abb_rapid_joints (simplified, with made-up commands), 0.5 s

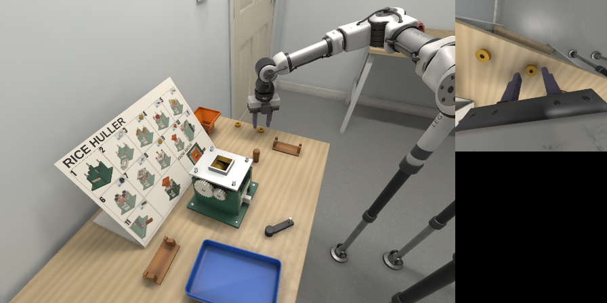R joints 89 92 -109 101 -91 71 -92, 619 -320 40, 0 1 -100, -97 -24 0, 43. Torso joints 651. Base. Camera 669 437 614, 8 -71 -69, -100 -9 -2
MoveAbsJ [88.8,92.0,-109.1,101.2,-91.4,71.0,-91.7], v10, fine, tool0;
g_MoveTo 42.5;
Set_torso [651.1];
Set_base [0.0,0.0,0.0];

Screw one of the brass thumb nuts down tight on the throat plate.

MoveAbsJ [88.3,90.1,-111.3,100.4,-93.5,69.0,-96.1], v60, fine, tool0;
Set_base [0.0,-0.2,0.0];
